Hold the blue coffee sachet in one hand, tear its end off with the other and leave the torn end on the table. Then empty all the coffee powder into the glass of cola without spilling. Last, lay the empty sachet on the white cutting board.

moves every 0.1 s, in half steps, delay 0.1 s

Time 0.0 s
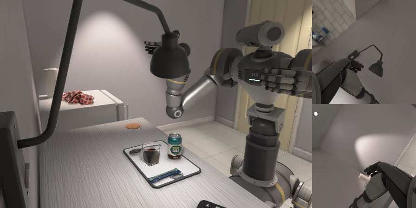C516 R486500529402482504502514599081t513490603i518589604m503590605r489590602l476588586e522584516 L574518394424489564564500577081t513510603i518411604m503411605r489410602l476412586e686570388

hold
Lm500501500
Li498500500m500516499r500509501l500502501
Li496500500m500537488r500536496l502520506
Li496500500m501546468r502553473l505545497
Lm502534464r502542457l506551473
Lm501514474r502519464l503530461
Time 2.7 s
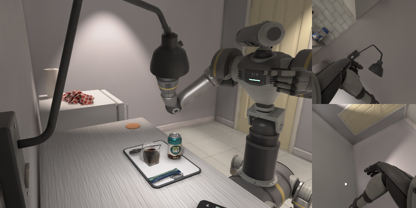C516 R511479529478406524535515592081t513490603i518589604m503590605r489590602l476588586e522583535 L574518394424489564564500577060t513511603i513412604m505463562r492466556l482467550e686570388

R536496399571506554500e504490546
R525512388580502548500e504488548
R510530379587500537500e504486550
R498548374591498529500e504484548
R492564374594498520500e502480544
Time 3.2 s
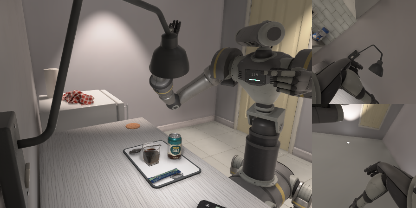C516 R519482498519412456541466585081t513490603i518589604m503590605r489590602l476588586e523581547 L574518394424489564564500577060t513511603i513412604m505463562r492466556l482467550e686570389

R494578376593498515500e499478540
R498590382589500509500e499478536
R497600392585502503500e499476534
R489608409582506499500e499476532
R480614423578508496500e498474530
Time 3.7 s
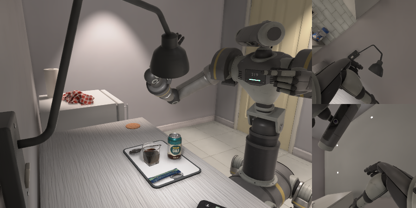C516 R517507465525474407545418535081t513490603i518589604m503590605r489590602l476588586e523575556 L574517394424489564564500577060t513511603i513412604m505463562r492466556l482467550e686570389

R473614438572512494500e498474528
R470610452566516493500e498474528
R465606465560520493500e498476526
R462600475552522492500e500476524
R461592487546524492500e500476522
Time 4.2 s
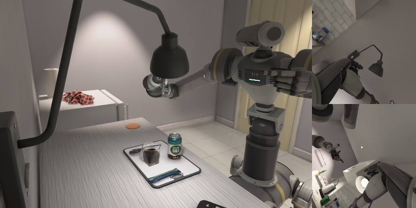C516 R509538451512532406539411475081t513490603i518589604m503590605r489590602l476588586e523569563 L574518394424489564564500577060t513511603i513412604m505463562r492466556l482467550e686570389

R461582495540522493500e500478520
R462574501536522493500e499480518
R464566503530520496500e499482516
R468556507524518498500e501484516
R473544508520516498500e501484512
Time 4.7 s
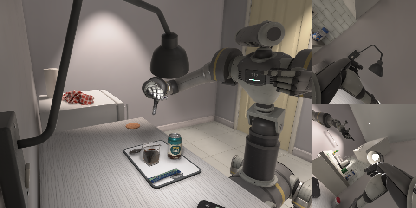C516 R498560451498560420526423441081t513490603i518589604m503590605r489590602l476588586e523564568 L574518394424489564564500577060t513511603i513412604m505463562r492466556l482467550e686570388

R477536510516514499500e501486510
R483530507512512499500e501490508
R486524505508510499500e500492506
R490514505506506500500e500494504
R494506504
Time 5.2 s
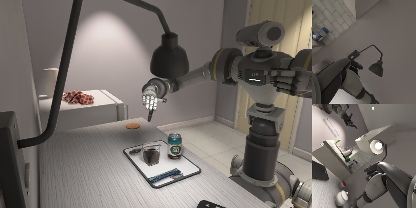C516 R493568453490569428518430430081t513490603i518589604m503590605r489590602l476588586e523561570 L574518394424489564564500577060t513511603i513412604m505463562r492466556l482467550e686570389

hold
hold
hold
Rt500501500i500499500m500499500r500499500 L494506502496502500500t500499500i499501500
Rt500504501i500496501m500496500r500496500l500497502 L489516507490506501500t500496501i499504501
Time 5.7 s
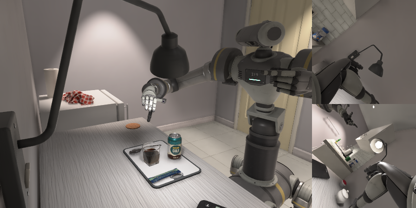C516 R492569453490570429517431430081t513490603i518589604m503590605r489590602l476588586e523561571 L574518394424489564564501577060t513511603i513412604m505463562r492466556l482467550e686570389

Rt500507501i500493501m500493500r500493500l500495503 L479530512482514501500t500493501i500507499
Rt500509501i500491501m500490500r500491500l500493504 L469542517476518502500t500492498i500508494
Rt500510500i500490500m500489500r500490500l501492504 L463548519472520500500t500490493i500509489
Rt500511500i500490500m500489500r500489500l501491503 L462550521470522500500t500490488i500508487
Rt500511500i500490500m500489500r500489500l500490502 L462552523468522503500t500490489i500503494
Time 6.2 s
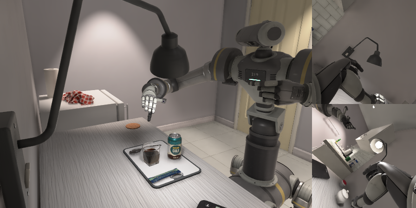C516 R492569453490570429517431430062t513502605i518576605m503577605r490577602l477579590e523561571 L567528398434503575574515565040t513498600i513427597m505463562r492466556l482467550e682572387

Rt500511500i500490500m500489500r500489500l500490501 L460552523468522503500t499495494i500503496
Rt500511500i500489500m500489500r500489500l499492499 L460552523468522503500t500496499i500502499
Rt500503500i500496500m500499500r500494500 L462550523468522503500t500489500i501512496m500500498r500500498l500500498
Rt501512498i500494499m500497499r500494500l500496499 L462550525468522501500t500499499i500500499m501500500r500500499l500499500
Rt500499500i500498500m500498500r500499500l500500499 L462550525468522501500i500498500m500500501l500500501
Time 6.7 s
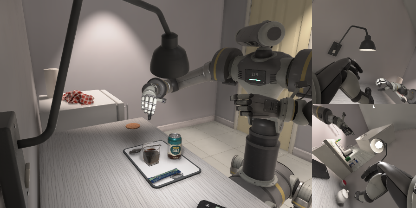C516 R492569453490570429517431430036t513515605i518563606m503564605r490562602l477564592e523561571 L557542405450524583585533541023t513485592i514437590m505463561r492466555l482467549e666581388

Rt500501500i500497500m500495500r500497500l500498500 L462552523470522502500r500500501l500500501
Rt500503500i500498500m500499500 L462552523470522502500
Rt502523493i500488497m500495498 L462552525468522501500
Rt499500500i500499500m500499500l500499500 L462550525468522501500
Rt500501500i500499500m500499500 L462550525468522503500
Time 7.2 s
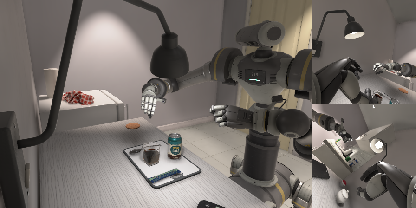C516 R492569453490570429517431430013t514530602i518553604m503559604r490559602l477561592e523561571 L548557412467548582590542512029t513489591i513432591m505463563r492466555l482467550e652584388

Rt499490503i500505501m500500501 L460550525470522502500
L460550525470522500500
L462552525468522501500
L462552525468522503500
L462552527470522502500
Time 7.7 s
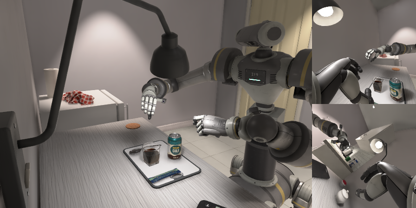C516 R492569453490570429517431430025t513521605i518558605m503558605r490559602l477561592e523561571 L538571418483569570589542481029t513489591i513432591m505463563r492466555l482467550e637584389

L462550527470520502500
L462550527468520503500
L462550527468522503500
L462552527470522500500
L462552527470522500500
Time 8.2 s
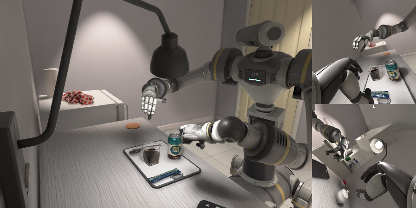C516 R492569453490570429517431430025t513521605i518558605m503558605r490559602l477561592e523561571 L528586425493586551581535452029t513489591i513432591m505463563r492466555l482467550e623582391

L462552527468522503500
L464552529468522503500
L464552529468522503500
L462552529470522502500
L462552527470522502500
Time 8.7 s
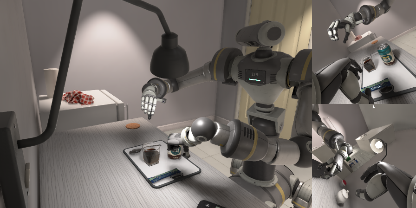C516 R492569453490570429517431430025t513521605i518558605m503558605r490559602l477561592e523561571 L518600432499597525568519429029t513489591i513432591m505463563r492466555l482467550e609579396

L466552527470520502500
L468546525472518502500
L476536520478514502500
L485522513486510501500
L494510504
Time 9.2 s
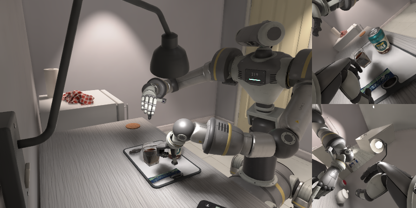C516 R492569453490570429517431430025t513521605i518558605m503558605r490559602l477561592e523561571 L510612437500600502555501416029t513489591i513432591m505463563r492466555l482467550e597575403

hold
L500500500
hold
L500502502
L500508504
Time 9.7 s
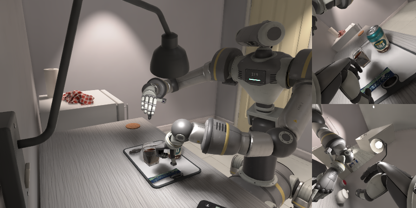C516 R492569453490570429517431430025t513521605i518558605m503558605r490559602l477561592e523561571 L510613437500600500554500416029t513489591i513432591m505463563r492466555l482467550e596575404

R500500500500502500500 L500520506
L503536512500502500500
L503550516
L503556516
L503554514498502500500
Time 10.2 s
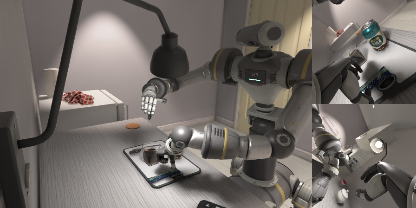C516 R492569453489570429517431430025t513521605i518558605m503558605r490559602l477561592e523561571 L510622440500600500553500415029t513489591i513432591m505463563r492466555l482467550e596578407

L503544510
R500500500 L502534506
L502528502
L500522500
L500514500
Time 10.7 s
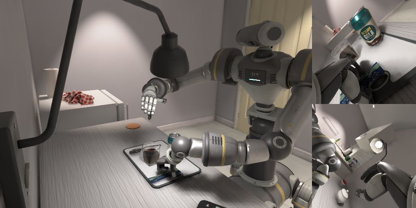C516 R492569453489570429517431430025t513521605i518558605m503558605r490559602l477561592e523561571 L511631442500600500552500415029t513490591i513432591m505463563r492466555l482467550e597582411

L500514500
L500516500
L502516500502500500500i500499501
Li499499501
hold
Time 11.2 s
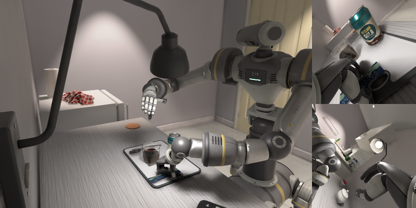C516 R493569453489570429517431430025t513521605i518558605m503558605r490559602l477561592e523561571 L510632442499600500552500415029t513489591i513432591m505463563r492466555l482467550e597582411

L502514500t500497500i500501501
L502506500t501494500i501505501
L502498500
L502496498i501505500
Li500505500
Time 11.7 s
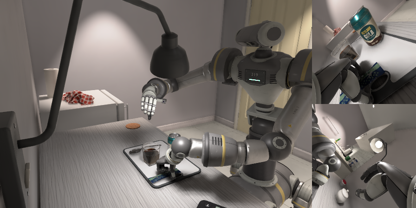C516 R492569453489570429517431430025t513521605i518558605m503558605r490559602l477561592e523561571 L511631442500600500552500415022t513484591i514436592m505463563r492466555l482467550e597582411

L500498500i500505500
Lt500499500i500505500
Lt500498500i500505500
Lt501496500i501505500
Lt501496500i501505500
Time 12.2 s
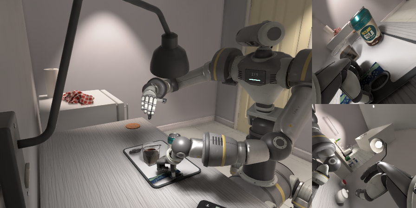C516 R492569453489570429517431430025t513521605i518558605m503558605r490559602l477561592e523561571 L511631442500600500552500415016t514482591i514443592m505463562r492466555l482467550e597582411

Lt500500499i500501499
Lt500496498i501505498m500500499r500500499l500500499
Lt500495498m500500497r500500497l500500498
hold
L500500500i500505498m500500497r500500498l500500498
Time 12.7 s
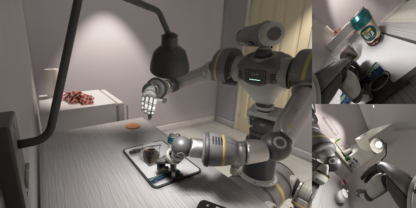C516 R492569453489570429517431430025t513521605i518558605m503558605r490559602l477561592e523561571 L511631442500600500552500415013t514479590i515445591m505463560r492466554l482467549e597582411

L500492500m500500497r500500498l500500498
L500480500t500496499e499492486
L498466498502498500500
L494460496504494498500t500495498i501507497m501500498r500499498l501499498
L489458493510490497500
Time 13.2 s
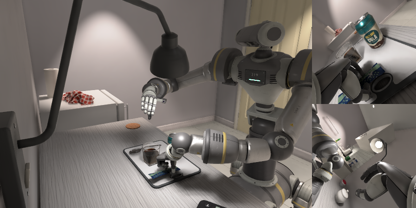C516 R492569453489570429517431430025t513521605i518558605m503558605r490559602l477561592e523561571 L510627442500600501553500415012t514479591i514445592m505463557r492466551l482467547e597580409

R500502498 L485462489514484495500
R498502496 L481468486518478495500t500494497m500500498r499499498l500500498
R498502496 L477470486522476494500
R498502494 L475472484521474492500
R497502492 L474472482521474492500m500499498r500499499l500499499
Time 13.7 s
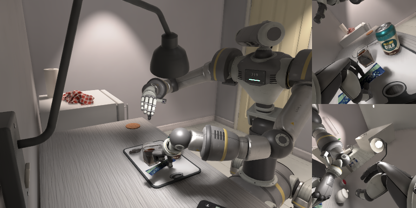C516 R492569453489570429517431430025t513521605i518558605m503558605r490559602l477561592e523561570 L506616439504599516568510427012t515478591i514445592m506463554r491465548l482466544e595578408

R495504492 L474474482524472494500
R495504492 L476472482524472494500
R493504489 L476472482521474492500
R493504487 L474472482521474492500
R493506487 L475474484523472492500
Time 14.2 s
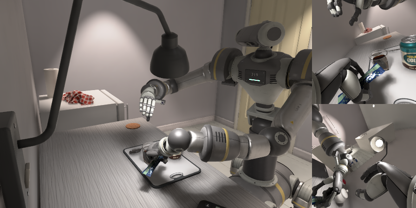C516 R491570450489570429517431430025t513521605i518558605m503558605r490559602l477561592e522562568 L499608435504593537584517449012t515478591i514445592m506462552r492464548l482465543e593576408

R493504487 L477474484524472494500
R493504487 L478472482522472494500
R493506485 L478474482521474492500
R493506487 L476474482521474492500
R493506489 L477474484523472492500
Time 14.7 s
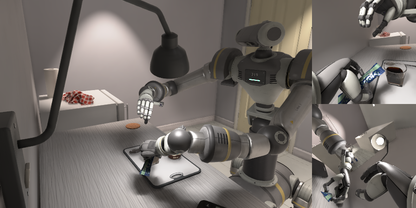C516 R489571446489570429517431430025t513521605i518558605m503558605r490559602l477561592e520565564 L492601431498583556595519476012t515478591i514445592m506462552r492464548l482465543e592575408

R493504489 L477472484524472494500
R493504489 L477474484522474494500
R495502492 L479476486522474494500
R496502494 L481476488520476494500
R498502494 L485482491514482495500
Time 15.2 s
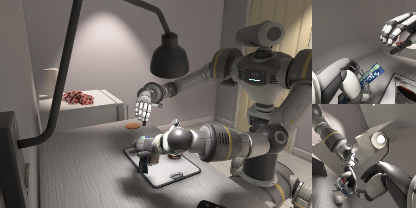C516 R487572444489570429517431430025t513521605i518558605m503558605r490559602l477561592e519566560 L486593427487570570599515504012t515478591i514445592m506462552r492464548l482465543e591574409

R498502494 L489488493508490497500
L496496496504494498500
L500498498502498500500
R500500500
hold
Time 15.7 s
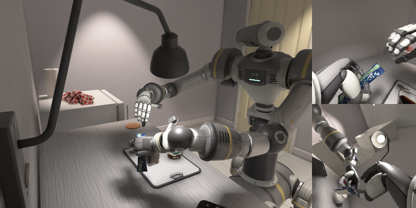C516 R487572443489570429517431430025t513521605i518558605m503558605r490559602l477561592e519567559 L484591426483566573598513512012t515478591i514445592m506462552r492464548l482465543e591574409

hold
hold
hold
hold
hold
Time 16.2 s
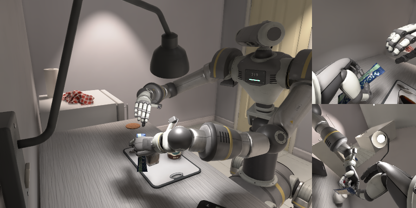C516 R486573443489570429517431430025t513521605i518558605m503558605r490559602l477561592e519567559 L484591426483566573598513512012t515478591i514445592m506462552r492464548l482465543e591574409

hold
hold
hold
hold
hold
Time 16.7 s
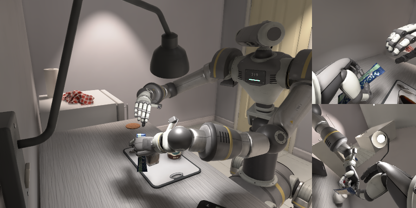C516 R486573443489570429517431430025t513521605i518558605m503558605r490559602l477561592e519567559 L484591426483566573598513512012t515478591i514445592m506462552r492464548l482465543e591574409

R498506496498498498500 Lt500493497i502509496
R495512492496496496500 Lt500491496i502511495
R491524485494494495500 Lt500490495i502512494r500500499
R488530479492492495500
R490530477494494495500
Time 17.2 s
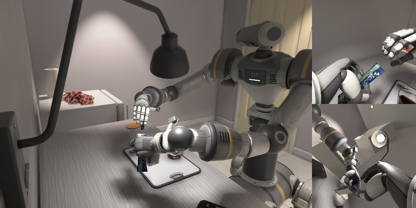C516 R485576440493567426517428433025t513521605i518558605m503558605r490559602l477561592e520571556 L484591426483566573598513512012t515478591i514445592m506462552r492464547l482465543e591574409

R492526479496496496500
R496520480
R499516482t500503500m500499500r500498500l500498500 L500500500
R499510486500500500500t500506500i500496500m500495500r500495500l500495500
R499508492r500495500l500495500
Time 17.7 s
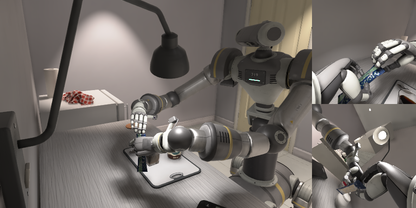C516 R484582435497565424518426435023t513522605i518558605m503558605r490558602l477560592e521578548 L484591426483566573598513512012t515478591i514445592m506462552r492464547l482465543e591574409

Rt500505500i500496500m500495500r500495500l500495500
Rt500504500i500496500m500495500r500495500l500495500
Rt500504500i500496500m500495500r500495500l500495500
Rt500505500i500496500m500495500r500495500l500495500
Rt500505500i500496500m500495500r500494500l500495500
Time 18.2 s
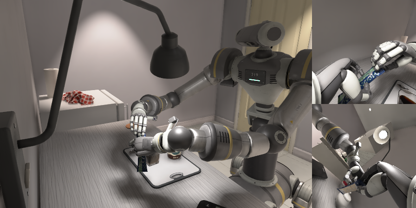C516 R484582434497565424518426435008t513529605i518551605m503549605r490549602l476551592e521578547 L484591426483566573598513512012t515478591i514445592m506462552r492464547l482465543e591574409

Rt500505500i500496500m500495500r500494500l500495500
Rt500505500i500496500m500495500l501495500
R500498502i500495500m500500499
R500496504t500500499i500495500m500501499
R498494506t500508498i500498499m500496499r500497500l500497500
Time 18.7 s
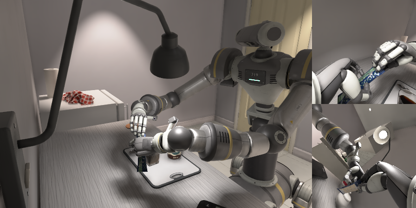C516 R484582434497565424518426435000t513534605i518546606m503546606r490543603l477544592e521578547 L484591426483566573599513511012t515478591i514445592m506462552r492464547l482465543e591574409

R499492508t502520492i499492496m500493498r500496500l500497500
R499490512t503529485i499487493m501491496
R499486514t504531483i499484492m501489494
R497484516m501488494l500499500
R498480520t504529484i498483492
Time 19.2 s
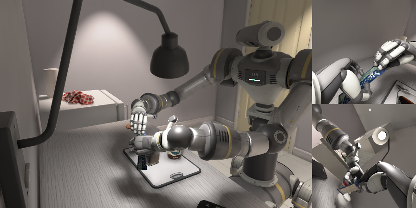C516 R484581436497565424518426435000t513538604i517546605m503546606r489540603l477541592e521577548 L484590427483566573599513511012t516478591i514445592m506462552r492464547l482465543e591574409

R496478522t504528484r500499499
R500484520i500481491
R499488514
R499492510
R498494504t502527485
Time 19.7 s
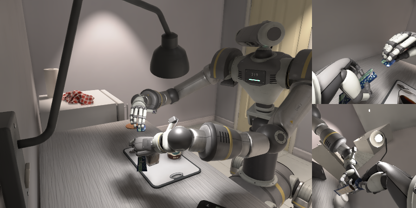C516 R483576441497565424518426435000t514538604i517547606m504545606r489539602l477541592e521574553 L484591426483566573598513512012t516478591i514445592m506462552r492464547l482465543e591574409

R500498502
hold
Lt497490495
R498502500t501524487i500484493
R492512503502500500500t500520490i500486494m500490495 Lt497491496i502511495
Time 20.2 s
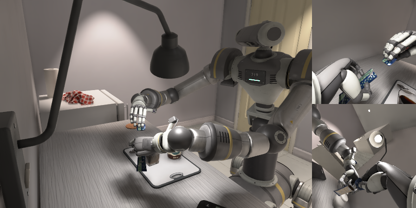C516 R483576442497565424518426435000t514538604i517547606m504544606r489539602l477541592e521574554 L484591426483566573598513512012t515478591i514445592m506462552r492464547l482465543e591574409

R486526505504500500500t500518492i501487495m500492496 Lt498492496i502510495
R475550508508500499500t499516493i502488495 L500502504498500500500e502496494
R463572511512500499500t499515493i499489495m499493496 L501502510496502502500t499493496i502510495
R455584514514500499500t498514494 L502504524491502507500
R453588514516500499500i499490496m500494496 L503508542485504509500
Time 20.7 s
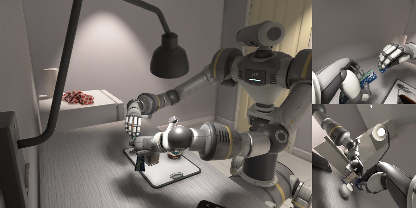C516 R477588444498570429517430431000t514537605i518546605m504544606r489539602l477541592e521576551 L484591427483567572598514510012t514478591i514445592m506462552r492464547l482465543e592574408

R451590516516500501500t499513495 L507512558477504514500
R451588516516500501500 L507514568471506518500t499494497
R457586516516500499500i499491496m500494497 L508518576469506519500i502509496
R459580513514500501500t499513495i499492497 L508516578469508519500
R467572511512500501500 L508516576471508518500
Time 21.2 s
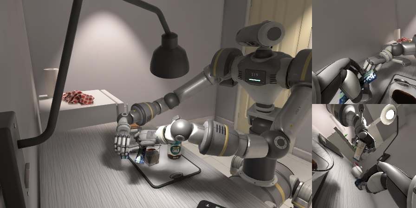C516 R464612448498579439517440422000t513536605i518546605m504544605r489539602l477541592e519578540 L486596444475580555595530501012t514478591i515445592m506462552r492464547l482465543e595580411

R476562506508502499500 L508516570473506518500
R488548503504502500500 L506510552481504514500
R496538502 L505506534489504509500
R498524500 L501502514494502504500
R500516500t499509497i499494498m500495498
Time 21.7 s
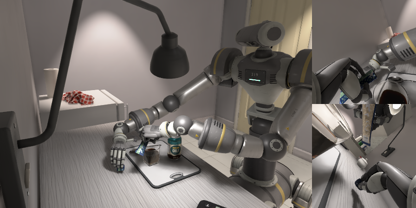C516 R460626450498582443516444419000t513536605i518546605m503544605r489539602l477541592e518579530 L487598457467585541591541490012t514478591i515445592m506462552r492464547l482465543e597585416

Rt500503499i500498499m500498499
Rt500499500i500501500m500501500
Rr500501500l500501500 L500500500
Ri500501500m500501500r500502500l500502500
Rt500499500i500501500m500501500r500502500l500502500
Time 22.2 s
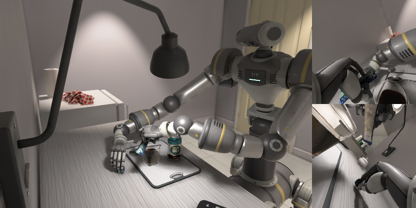C516 R460627450498582443517444419000t514535605i518548606m503545606r489540602l477541592e519580528 L487599457467585541591541490012t514478591i515445592m506462552r492464547l482465543e597585416

Rt500497500i500503500m500503500r500504500l500504500
Rt499492500i500506500m500506500r500508500l500507500
Rt499490500i500508500m500509500r500514501l500513500
Rt499490500i500508500m500508500r500509500l500513500
Ri500504500r500508500l499509500
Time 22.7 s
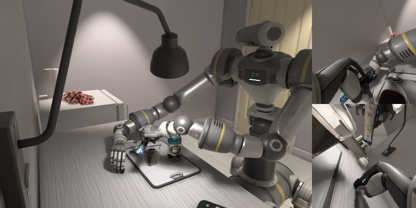C516 R460627450498582443516444419012t513528605i518554606m503552606r489549602l477550592e519580528 L487599457467585541591541490012t514478591i515445592m506462552r492464547l482465543e597585416

Ri500501500l500504500 Lt501494497
Ri500499500
hold
hold
hold
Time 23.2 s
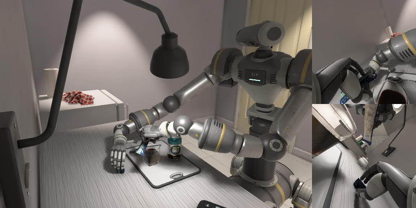C516 R460627450498582443516444419022t512522605i518557606m503557606r489557602l477558592e519580528 L487599457467585541591541490012t515478591i515445592m506462552r492464547l482465543e597585416

hold
hold
R500494500 L500502500496502500500
R500484500 L500504500490504503500
R500470502 L498508502483508507500
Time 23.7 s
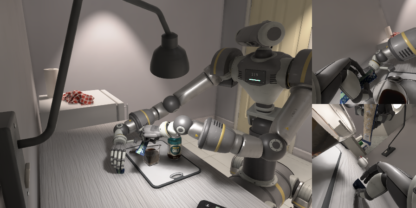C516 R460626450498582443516444419022t512522605i518557606m503557606r489557602l477558592e518579529 L487599457467586540591541488012t515478591i515445592m506462552r492464547l482465543e597585416

R500458506 L498510502477512512500
R499448514e499492538 L498510502473514514500
R500444526r500501500l500501500 L500510504471516514500
R503442542t500497500i500504500m500504500r500504500l500504500 L500510506471516514500
R502440552t500493500i500507500m500507500r500507500l500508500 L498508504471516514500
